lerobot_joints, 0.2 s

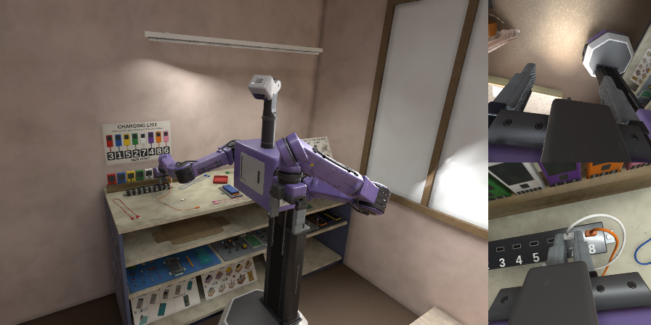R joints 73 -3 -84 96 -83 59 157, 348 -716 61, 1 -59 -81, -100 0 -1, 15. L joints 71 105 143 116 37 164 124, 307 465 348, 0 0 -100, 0 -100 0, 94. Torso joints 754. Base. Camera 801 1036 753, -50 -81 -30, -86 51 4
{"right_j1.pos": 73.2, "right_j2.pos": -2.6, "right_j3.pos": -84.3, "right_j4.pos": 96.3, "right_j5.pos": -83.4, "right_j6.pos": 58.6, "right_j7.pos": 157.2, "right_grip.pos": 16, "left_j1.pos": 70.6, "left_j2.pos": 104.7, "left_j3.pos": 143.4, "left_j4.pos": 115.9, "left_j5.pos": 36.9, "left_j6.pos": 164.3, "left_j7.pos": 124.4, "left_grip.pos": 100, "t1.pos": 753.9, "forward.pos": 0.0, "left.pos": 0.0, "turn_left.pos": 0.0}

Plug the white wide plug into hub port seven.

{"right_j1.pos": 72.6, "right_j2.pos": -1.6, "right_j3.pos": -83.6, "right_j4.pos": 94.3, "right_j5.pos": -83.9, "right_j6.pos": 58.7, "right_j7.pos": 158.1, "right_grip.pos": 0, "left_j1.pos": 69.5, "left_j2.pos": 104.3, "left_j3.pos": 144.7, "left_j4.pos": 115.9, "left_j5.pos": 36.4, "left_j6.pos": 165.0, "left_j7.pos": 124.3, "left_grip.pos": 100, "t1.pos": 753.4, "forward.pos": 0.0, "left.pos": 0.0, "turn_left.pos": 0.0}
